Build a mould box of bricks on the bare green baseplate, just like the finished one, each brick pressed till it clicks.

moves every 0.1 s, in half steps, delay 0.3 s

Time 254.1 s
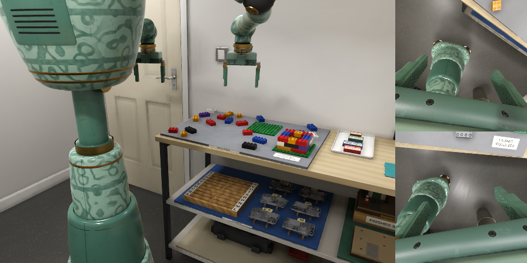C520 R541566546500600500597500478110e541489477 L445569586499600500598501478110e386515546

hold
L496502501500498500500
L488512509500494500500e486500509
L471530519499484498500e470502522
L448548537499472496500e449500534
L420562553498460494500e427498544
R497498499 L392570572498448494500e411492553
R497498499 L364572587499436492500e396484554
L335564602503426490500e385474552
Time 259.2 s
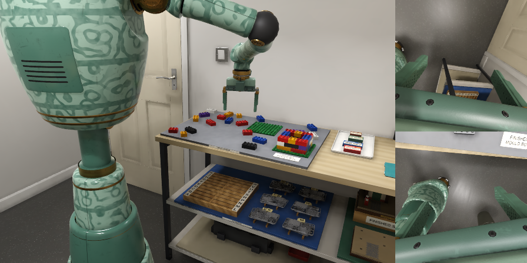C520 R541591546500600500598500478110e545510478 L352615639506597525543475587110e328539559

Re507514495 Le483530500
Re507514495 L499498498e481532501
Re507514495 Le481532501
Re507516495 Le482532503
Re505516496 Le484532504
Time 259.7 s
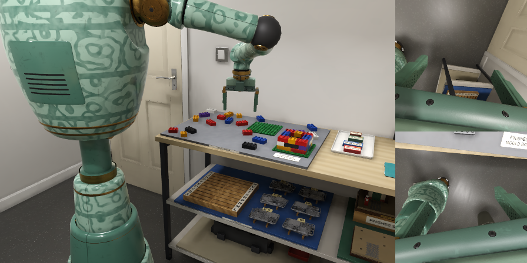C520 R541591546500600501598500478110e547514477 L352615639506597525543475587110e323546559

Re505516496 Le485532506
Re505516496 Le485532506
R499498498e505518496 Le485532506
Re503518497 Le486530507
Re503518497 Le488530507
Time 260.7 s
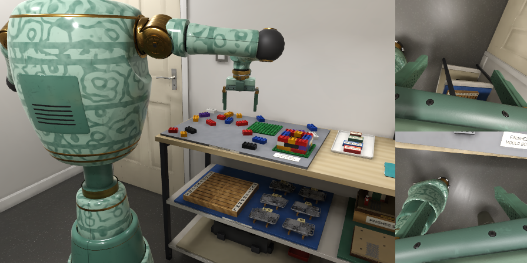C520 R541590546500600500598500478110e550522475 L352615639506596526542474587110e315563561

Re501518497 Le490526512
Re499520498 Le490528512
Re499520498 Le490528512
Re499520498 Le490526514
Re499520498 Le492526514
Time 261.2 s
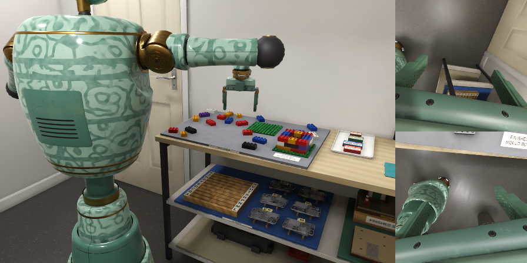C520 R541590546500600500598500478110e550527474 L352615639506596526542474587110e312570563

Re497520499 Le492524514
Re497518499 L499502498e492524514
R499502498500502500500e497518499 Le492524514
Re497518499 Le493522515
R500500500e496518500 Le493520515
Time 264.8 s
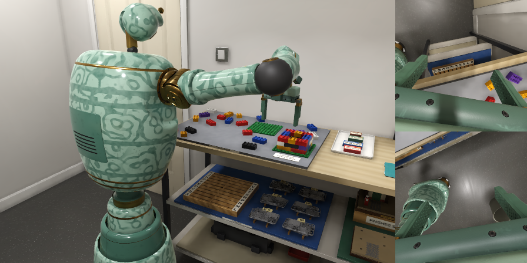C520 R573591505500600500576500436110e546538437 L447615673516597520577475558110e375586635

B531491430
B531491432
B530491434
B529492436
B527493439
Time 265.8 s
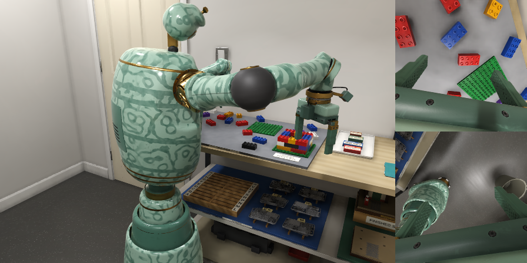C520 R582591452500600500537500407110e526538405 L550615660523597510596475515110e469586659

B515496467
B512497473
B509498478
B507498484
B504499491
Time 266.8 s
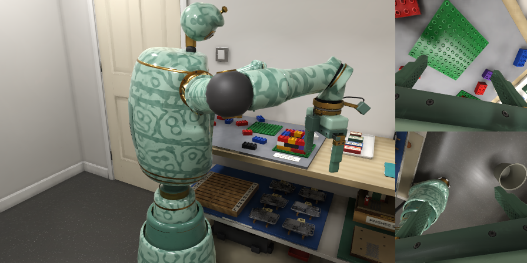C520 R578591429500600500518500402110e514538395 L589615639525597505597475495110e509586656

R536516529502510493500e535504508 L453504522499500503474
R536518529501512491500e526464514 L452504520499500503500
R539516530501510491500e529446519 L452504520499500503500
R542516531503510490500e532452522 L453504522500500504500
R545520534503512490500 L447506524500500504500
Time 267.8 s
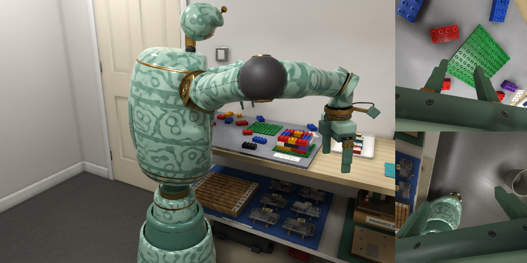C520 R597600444512599502499502400110e532531402 L565618650521598504598479496045e484574665

R558520542506512487500 L394512548498498507500e449386466
R542510533504506492500 L382518555498498507500
R522502518 L378520556496498508500
R507498506501502497500 L379522554497500510500
L380524551498500511500
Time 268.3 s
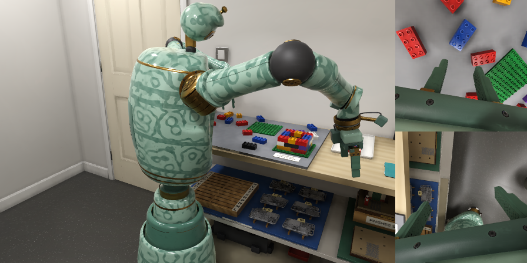C520 R615609458524597504482508402110e550526415 L539621662515599503599485495045e467533663

L386528549498500511500
L401532543498500511500
L419532535498500511500
L446530522499500509500
L469526514498502507500
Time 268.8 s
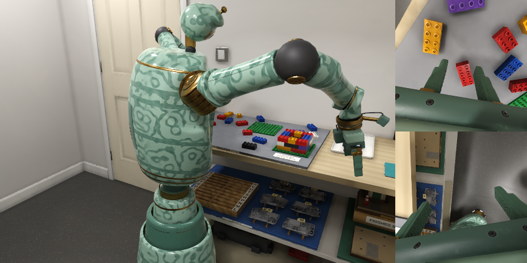C520 R618610461526597505481510402110e552526418 L508627676507600501600493496045e455522655

L487514505
L496504501501500502500
hold
hold
hold
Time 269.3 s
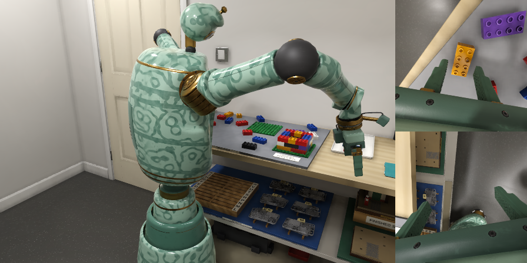C520 R618610461526597505481510402110e552526418 L495634682501600499600499496045e454525656

hold
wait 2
L504520499e502518510
L506540498
L504542499
L500528500
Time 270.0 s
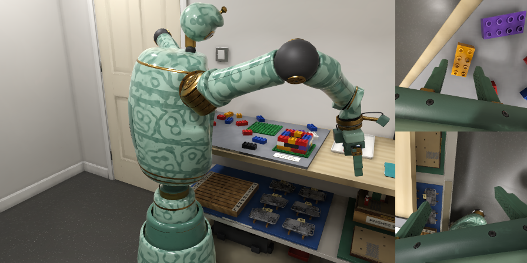C520 R618610461526597505481510402110e552526418 L495634681500600500600500496045e454525656

L499512498
hold
hold
L500500500
L500500500500500500460
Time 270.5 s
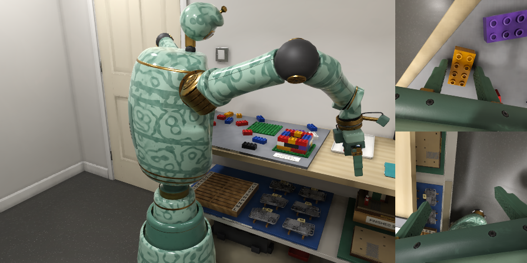C520 R618610461526597505481510402110e552525418 L496642681500600500600500496045e457530659

L500500500500500500460
L500498500500500500463
hold
L500496500
L501484497500506500500
L507470495500516500500
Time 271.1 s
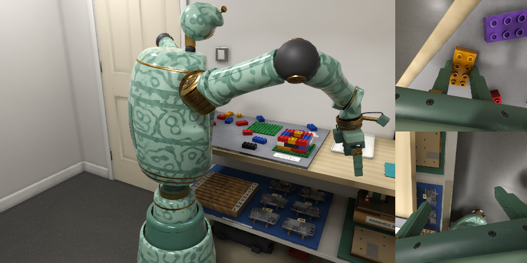C520 R618610461526597505481510402110e552525418 L496642681500600500600500496030e457530659

L528466483500540500500
L553470470500564500500
L579476454500578500500
L598482442500578500500
L607486437500572500500e531554527
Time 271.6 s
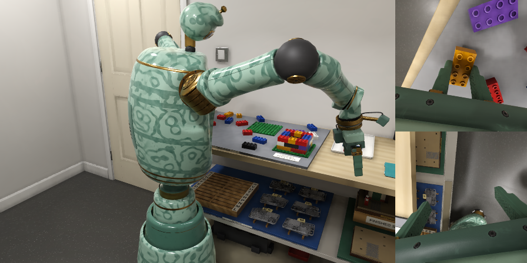C520 R618610461526597505481510402110e552525418 L500636679500600500597500476030e456528658

L610488435499568498500
L610490435499564498500
L610492433500560500500
L610496435500558500500
L610498435499560498500
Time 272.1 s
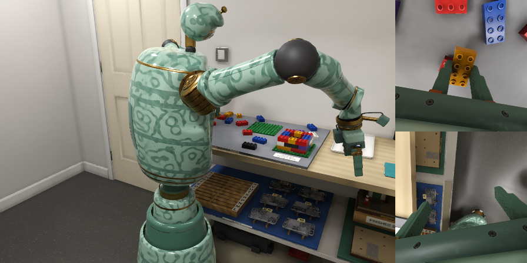C520 R618610461526597504481510402110e552526418 L527632663500600500561500421030e463539663

L610500435501562497500e596622490
L608502436501566497500
L604506440502568499500
L593510446502566499500
L573514456501564497500
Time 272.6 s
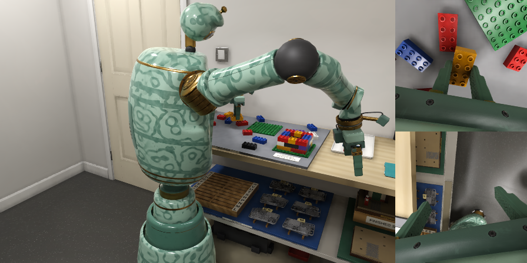C520 R618610461526597504481510402110e552526418 L556632646500600499511499401030e483570666

L554516467499560498500
L533516479500544500500
L519514489502526499500
L507510495
hold
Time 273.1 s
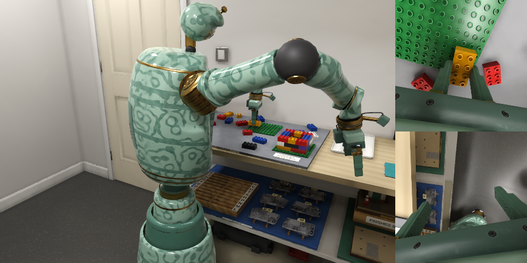C520 R618610461526597504481510402110e552526418 L576635634500600499455499411030e506585657

hold
L498498501500500500500
L498500501
L496508500
L494516500501498502500
L494518502
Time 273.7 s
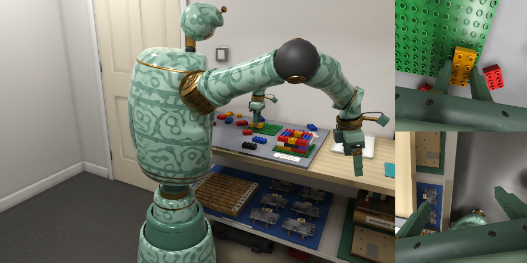C520 R618610461526597505481510402110e552526418 L577637633500600500449500414030e509587655

L496514501
L497506499
L498502494
L501500497
L503500503498500501500
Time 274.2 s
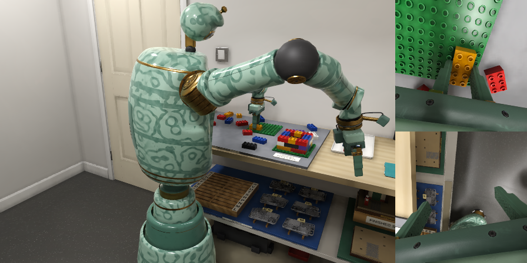C520 R618610461526597505481510402110e552526418 L576640634499600501449500414030e508589655

L504508505
L501514502
L497524499
L497532499
hold
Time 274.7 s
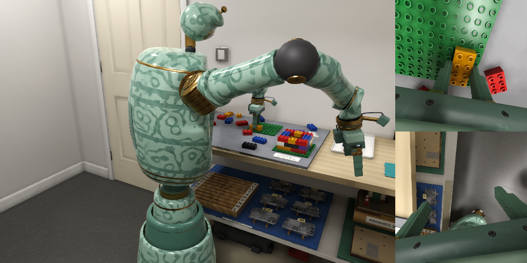C520 R618610461526597505481510402110e552526418 L577640634499600500449499414030e508589654

hold
hold
L498514501
L500502500500500500500
L500500500
L500500500500500500515
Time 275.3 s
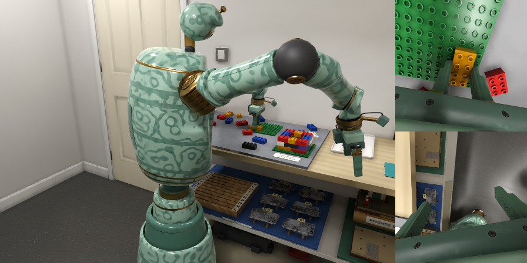C520 R618610460526597505481510402110e552526418 L577641634500600500449500414030e508589654

hold
hold
hold
L498494501
L496474501500502500500
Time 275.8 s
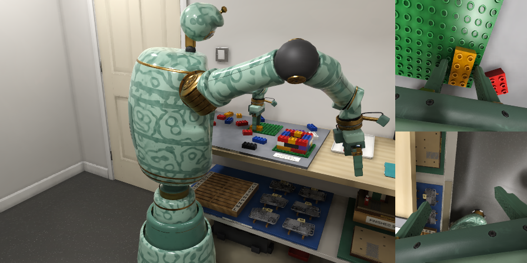C520 R618610461526597505481510402110e552526418 L577641633500600500449500414045e508589654

L489454504500506500500
L455450521500518500500
L417460540500530500500
R498498501 L389474552500532500500
L380486555498528501500
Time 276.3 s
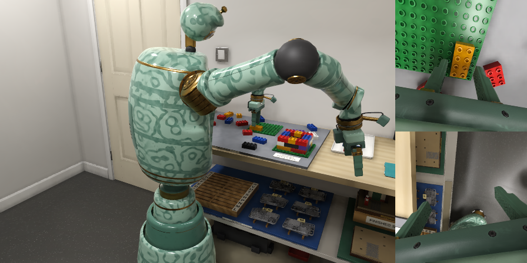C520 R618610461526597505481510402110e552526418 L575635634500600500447500415045e508587656

L377494554498526501500
L377498554498526501500
L380504555500526500500
L384508554500526500500
L397514549500526500500
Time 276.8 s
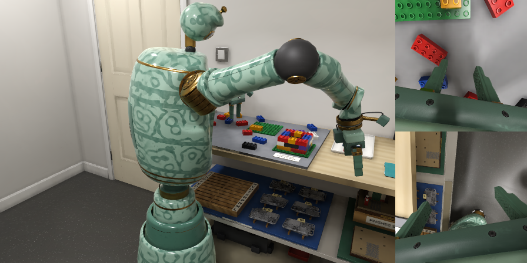C520 R618610461526597505481510402110e552526418 L547630648500600500427500432045e480568666

L414518543498524501500
L440522529498520501500
L464522518501514502500
L483514506501508502500
L494506502
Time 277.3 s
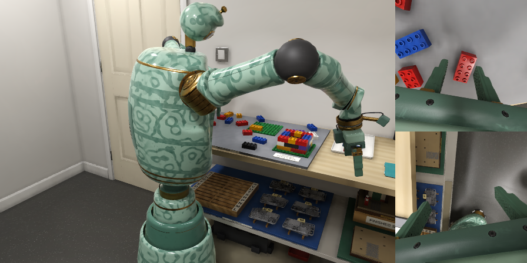C520 R618610461526597505481510402110e552526418 L521634660500600500413500450045e464534663

L498500501500500500500
hold
hold
L500514500
L502528499
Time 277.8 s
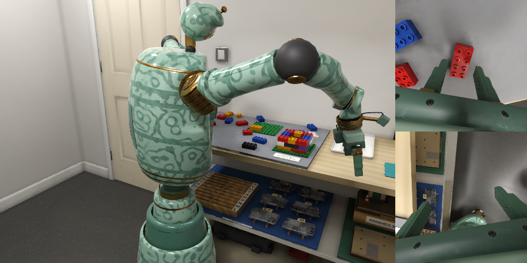C520 R618610461526597505481510402110e552526418 L517636662500600500411500455045e463533662

L500530500
L500524500
L500512500
L499504498
hold
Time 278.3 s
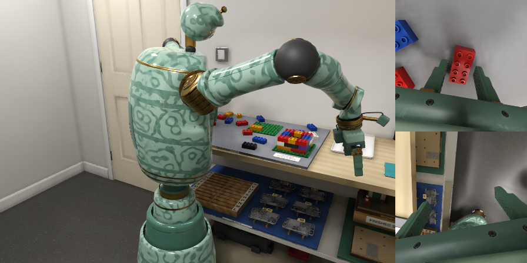C520 R618610461526597505481510402110e552526418 L517641662500600500411500455045e464536663

hold
L500498500500500500460
L500498500500500500460
L500500500500500500463
hold
L500496500
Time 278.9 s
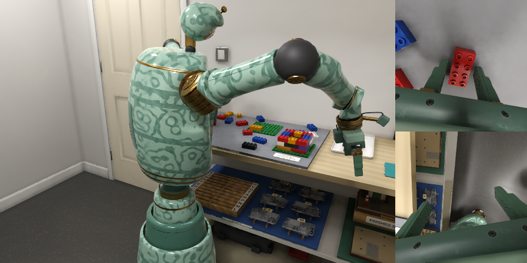C520 R618610461526597505481510402110e552526418 L517642662500600500411500455037e465538664

L510478498500494500500
L531460497500486500500
L574458492500478500500
L613468488500472500500
L634480486500472500500
L638488487500474500500
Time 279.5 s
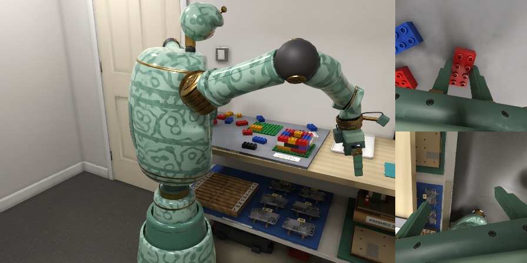C520 R618610461526597505481510402110e552526418 L520638662500600500413500451030e465537663

L638492487502474499500e600662488
L640496486504476499500
L640500486504478499500
L633508485502476499500
L615512487502476499500
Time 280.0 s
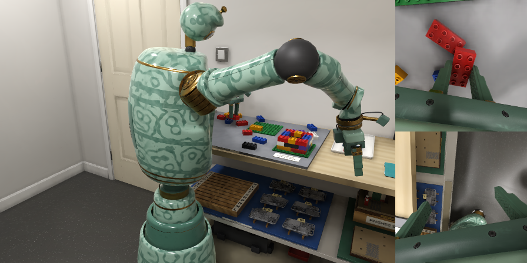C520 R618610461526597504481510402110e552526418 L553633658499600499428498431030e482571666

L592516489503478497500
L562522494503482497500
L537524497501486497500
L515516501
L504506500502498499500
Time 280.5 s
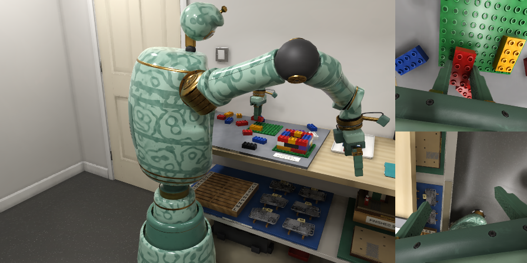C520 R618610461526597504481510402110e552525418 L584635654499600499444499417030e512585654

hold
hold
hold
hold
L498498501
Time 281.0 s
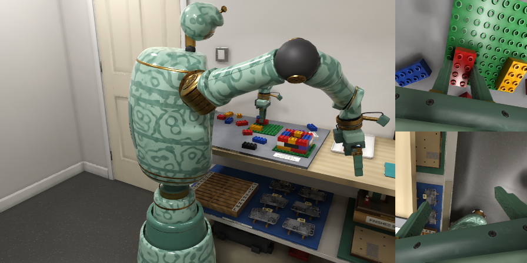C520 R618610461526597505481510402110e552525418 L589639654500600500450500414030e517587651

hold
L498498501
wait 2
L499504498
L499510498
L500510500498500501500
L501504504
L500502500
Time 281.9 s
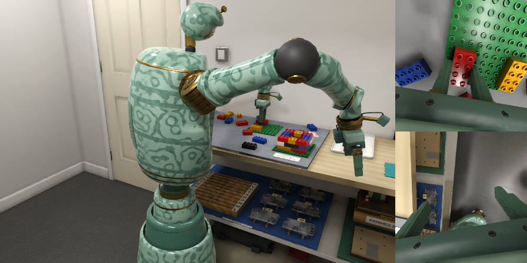C520 R618610461526597505481510402110e552525418 L589639654500600500450500414030e517587651

L498500494
L498506494
L497514499
L498524501
L499532503
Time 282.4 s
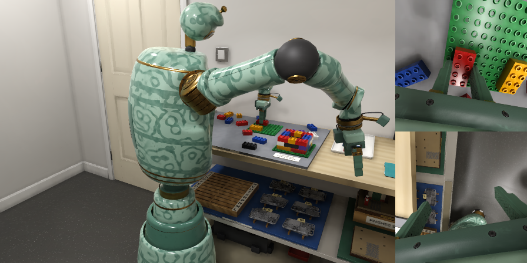C520 R618610461526597505481510402110e552525418 L589640654500600499450499414030e517587650

L499532503
hold
hold
L498514501500500500500
L498502501
L498500501
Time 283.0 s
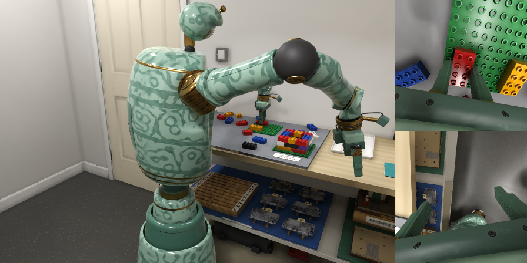C520 R618610460526597505481510402110e552525418 L589641654500600499450500414030e517588650

L498500501500500500515
hold
hold
hold
L500494500
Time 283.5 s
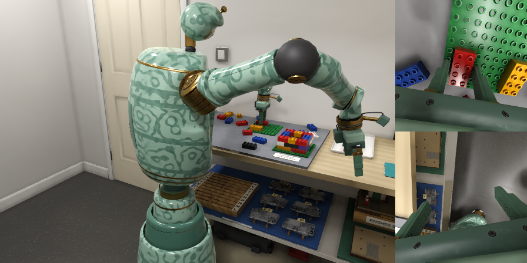C520 R618610461526597505481510402110e552525418 L589641654500600499450500414046e517588651

L498474501500498500500
L493454505500490500500
L475452524500464500500
L454462549500436500500
L431476577499424503500
L413484594499424503500
